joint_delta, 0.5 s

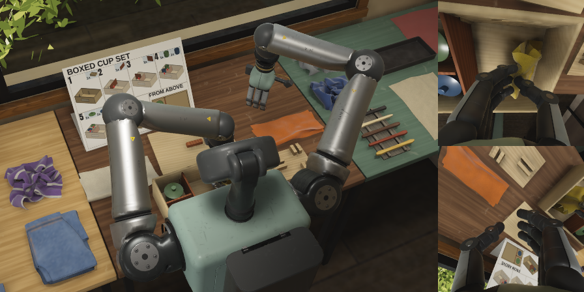R joints 142 43 -133 101 -80 34 3, 518 -321 243, 0 0 -100, -70 72 0, 22, tips 0 -21 145, 23 19 147, 0 19 146, -23 19 147. L joints 119 -6 -107 109 -58 19 -62, 361 -118 106, 0 -6 -100, 1 -100 6, 0, tips 0 14 144, 23 2 146, 0 -4 147, -23 1 145. Torso joints 613. Base. Camera -525 382 1554, 55 -30 -78, -42 -91 5

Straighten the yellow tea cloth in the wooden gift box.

R500500500500500500500501t500500500i500500500m500500500r500499501 L487506492509511476500499t500496499i500501499m500504499r500500500 B500500500
